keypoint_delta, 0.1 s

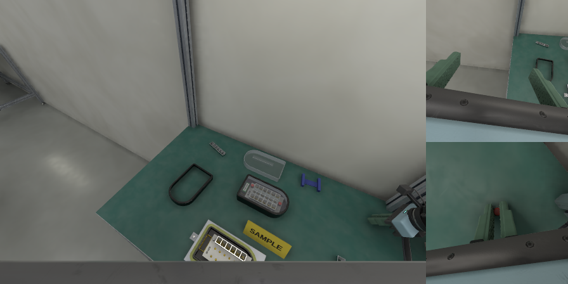R 557 634 243, -20 91 36, 87 0 49, 11. L -447 153 290, 29 55 78, 84 24 -48, 110. Base. Head 0 46. Camera 649, 0 72 70, 100 0 0

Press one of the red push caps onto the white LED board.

R498478500509500505491500495 L500500500 B500500500
